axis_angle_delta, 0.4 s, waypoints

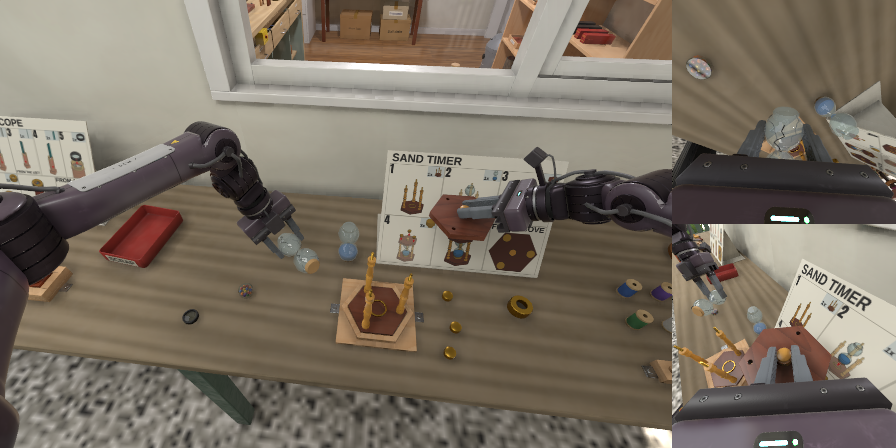R 630 -217 1061, 41 70 -59, 86 -51 0, 20. L 578 164 960, 2 -39 -92, 71 -64 28, 51. Base. Head 6 47. Camera 137 7 1519, 68 7 -73, 10 -99 0

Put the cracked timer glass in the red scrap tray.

right position: 0.0 0.0 0.1; rotation: 0.61 -0.59 -0.52 0.1; gripper: 1.0
left position: 1.2 13.1 2.4; rotation: 0.71 -0.70 0.02 28.0; gripper: 4.5
base: 0.0 0.0 0.0
